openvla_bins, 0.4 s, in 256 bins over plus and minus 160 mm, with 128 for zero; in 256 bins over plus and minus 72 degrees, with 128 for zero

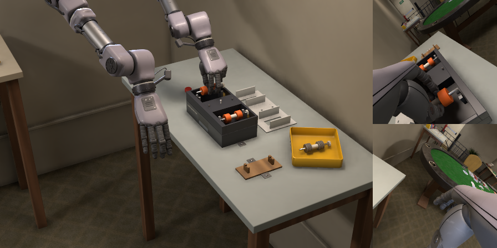R -76 47 1676, 2 84 55, 35 51 -79, 96, tips 15 -12 123, 26 105 124, 5 106 125, -16 106 122, -40 102 103. L 78 -118 2044, 2 84 55, -45 -48 75, 13, tips 15 -32 124, 22 -59 125, 5 -61 125, -12 -42 56, -28 -40 51. Base. Camera 1124, -2 -84 -55

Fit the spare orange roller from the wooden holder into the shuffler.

128 128 128 128 128 128 255 128 128 128 128 128 128 128 128 128 128 128 128 128 128 128 128 133 131 127 127 129 0 128 128 128 128 128 128 128 128 128 128 128 128 128 128 128 128 128 128
